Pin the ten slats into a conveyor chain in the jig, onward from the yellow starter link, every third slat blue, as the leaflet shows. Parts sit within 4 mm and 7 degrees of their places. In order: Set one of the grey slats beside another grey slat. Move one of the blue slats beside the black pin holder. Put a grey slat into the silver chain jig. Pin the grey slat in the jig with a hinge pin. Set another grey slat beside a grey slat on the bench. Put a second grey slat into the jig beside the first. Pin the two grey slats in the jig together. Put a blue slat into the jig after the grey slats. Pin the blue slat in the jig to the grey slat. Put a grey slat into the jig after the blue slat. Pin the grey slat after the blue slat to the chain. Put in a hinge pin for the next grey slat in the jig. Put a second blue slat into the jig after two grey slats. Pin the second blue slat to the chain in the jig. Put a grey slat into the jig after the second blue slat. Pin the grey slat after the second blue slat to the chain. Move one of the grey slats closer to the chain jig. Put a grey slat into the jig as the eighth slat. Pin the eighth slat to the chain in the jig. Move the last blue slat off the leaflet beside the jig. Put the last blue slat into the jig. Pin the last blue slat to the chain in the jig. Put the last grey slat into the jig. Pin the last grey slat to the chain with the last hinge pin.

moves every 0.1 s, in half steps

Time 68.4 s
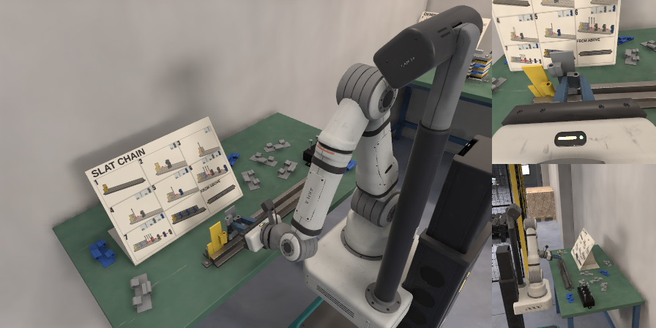C536 R488671424434533567571500570022e562570413

R498516501
R498520501
R498522501
R498520499
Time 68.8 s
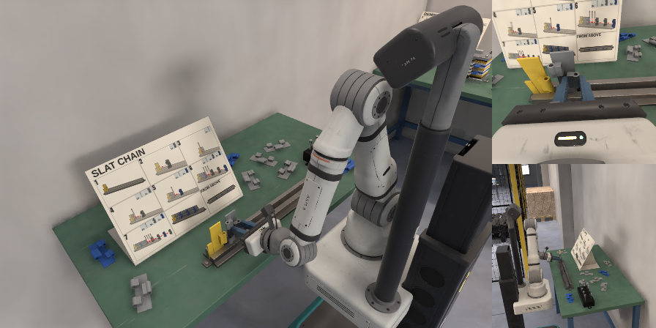C536 R488675424434533567571500570022e558572410

R495512497
R491504494
R488502491
R486502490
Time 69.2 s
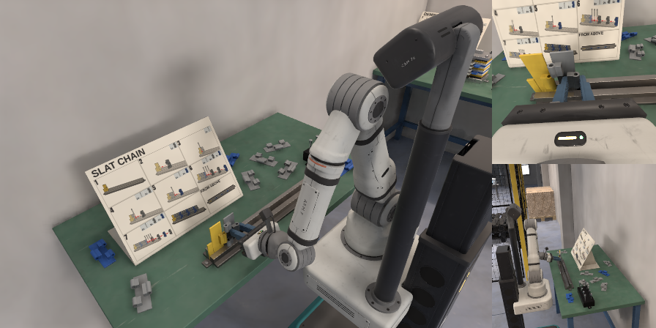C536 R486676422434532567571500570022e556573408

R488502491
R489502493
R493500496
R495500497
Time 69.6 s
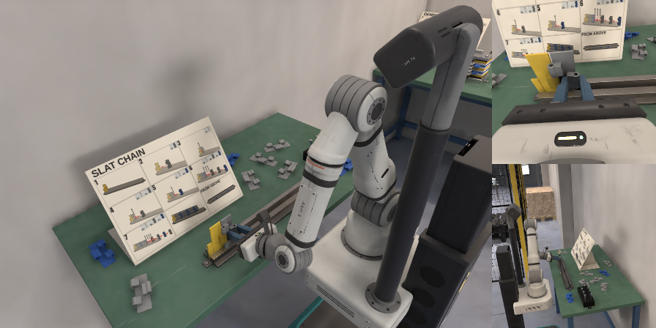C536 R485676421434533567571500570022e555573407

hold
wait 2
R500502500500500500510
R500502500500500500508
hold
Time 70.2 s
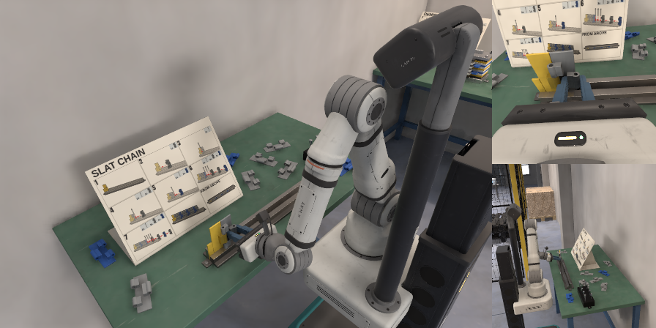C536 R485676421434532567571500570027e555574407

hold
hold
hold
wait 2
R514492487
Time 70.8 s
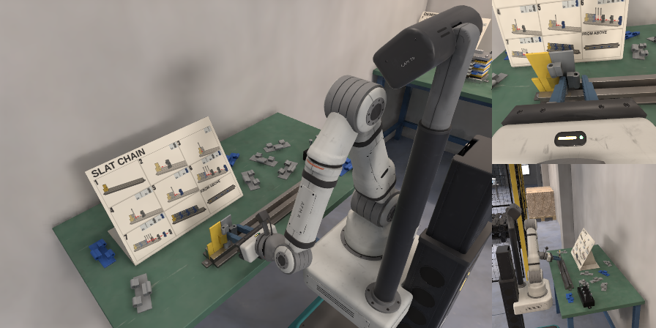C536 R485676421434533567571500570030e555574407

R526486474
R541476463501496496500
R550468470503492490500
R558450509503496480500
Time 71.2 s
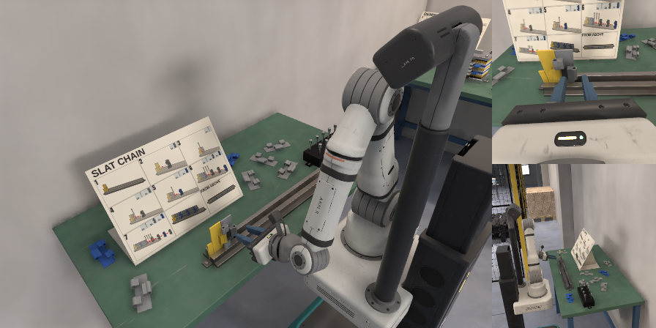C536 R494670415433535565569496573030e564570408

R562438554504506470500
R565444588505512458500
R570460602503516449500
R572476609499518442500
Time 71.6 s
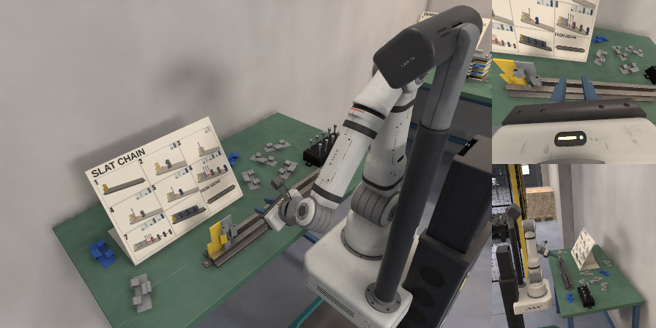C536 R506661430449549571570475567030e584564430

R576484610493518440500
R577490606485518442500
R576494603476520444500
R571496598470522450500
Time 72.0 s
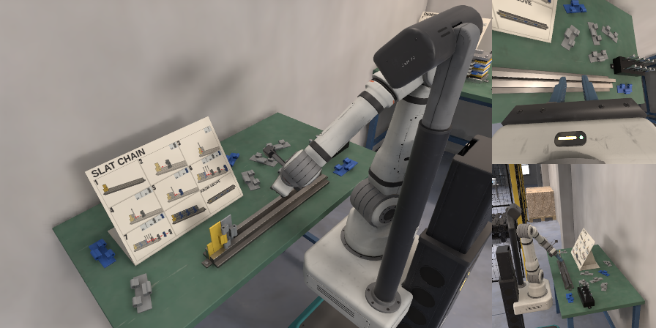C536 R524659455488574566561453564030e604566439

R569498591466522458500
R564498584463522467500
R561498581463520476500
R556498577463518484500
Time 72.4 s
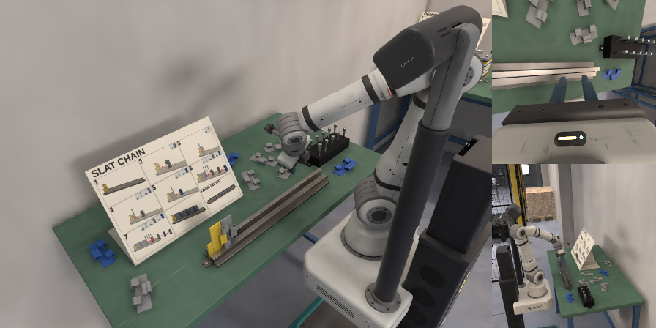C536 R536659471512588547560456567030e611567429

R554498577461518490500
R553498579464516496500
R554500583466514503500
R557500588468510512500
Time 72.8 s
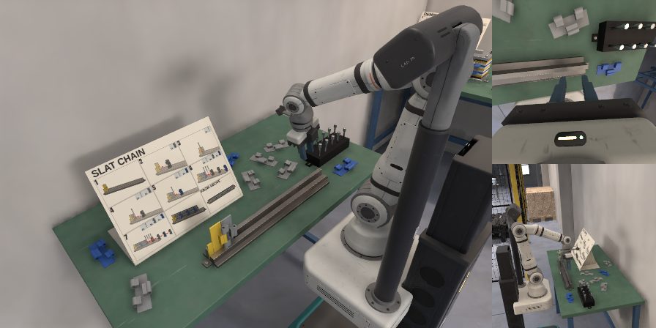C536 R548658489517597516567477570030e602566422

R557498596472508517500
R559496603480506521500
R562496608485504523500
R565496611491504516500
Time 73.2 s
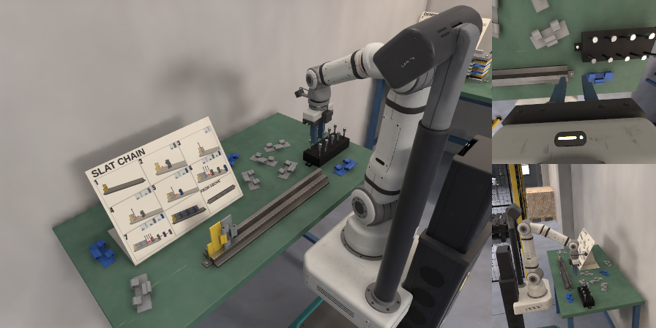C536 R560657510501600500571499570030e591564428

R567498613498504506500
R569498614502504501500
R569496614
R569494612
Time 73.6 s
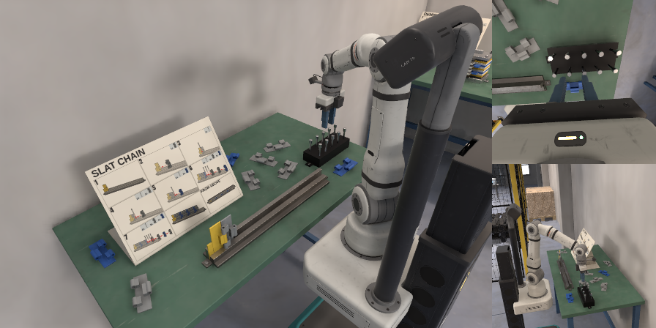C536 R573656533499600500573501569030e586565445

R568494609
R562502600
R554512585
R535524555
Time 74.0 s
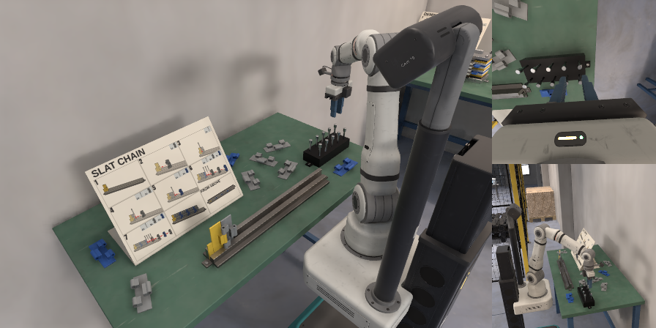C536 R584657553500600500573500569030e587569463

R518532526
R506530508
R501522502
R502512501
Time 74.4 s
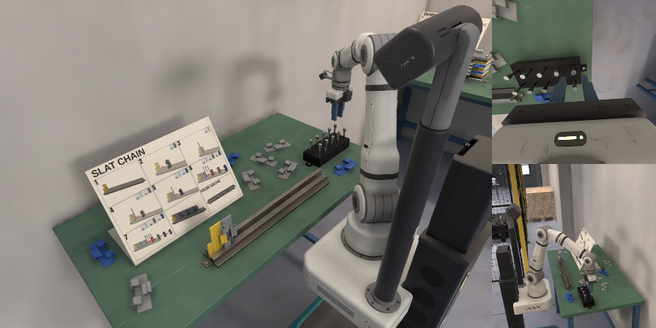C536 R585663555500600500573500569030e588570468

hold
R500502500
hold
R500500500
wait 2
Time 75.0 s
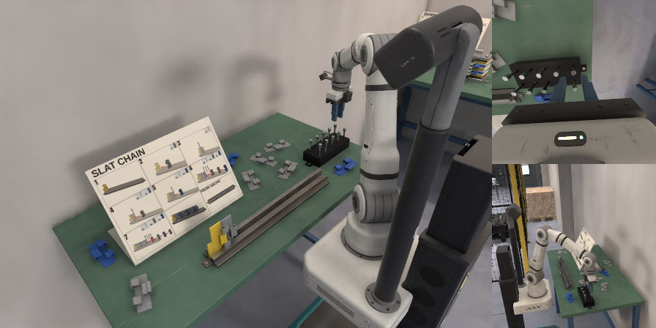C536 R586663554500600500573500568030e588570468

hold
R501514498498500499500
R501528498498500501500
R500536500
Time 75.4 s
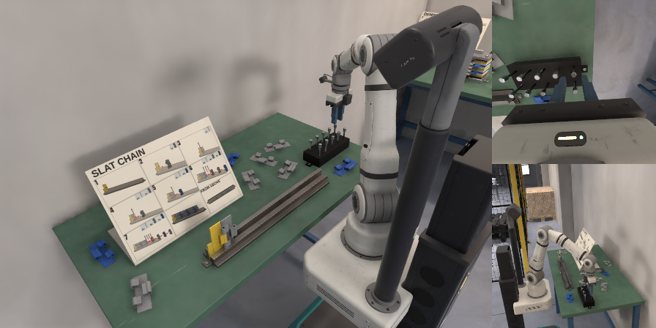C536 R586667554500600499573501568030e588571469

R500532500
R501524498
R501518498
R500510500
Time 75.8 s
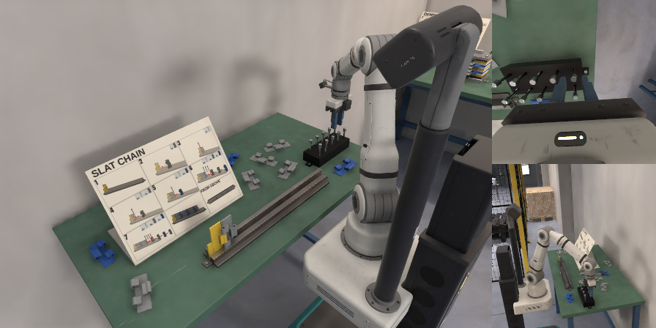C536 R586672554500600499573501568030e588572471

hold
R500500500
R501500498500500500470
hold
hold
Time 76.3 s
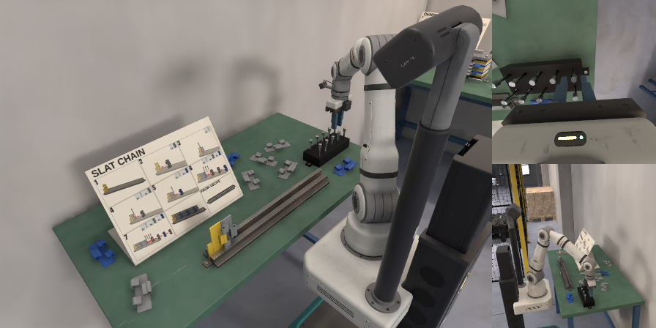C536 R586672554500600499573501568020e588572472

hold
hold
hold
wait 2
R500480500
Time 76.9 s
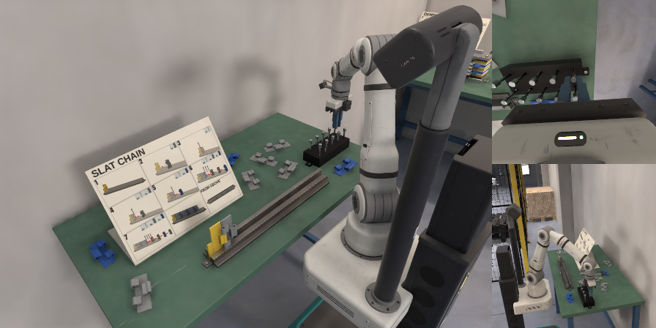C536 R586672554500600499573501568011e588572472

R500460500
R500444500
R499436502
R499426502
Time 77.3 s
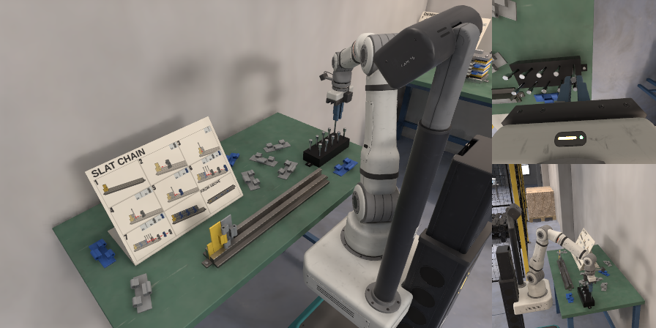C536 R586661554500600499573501568011e588570468

R500414500
R502394501
R500378500
R495374495
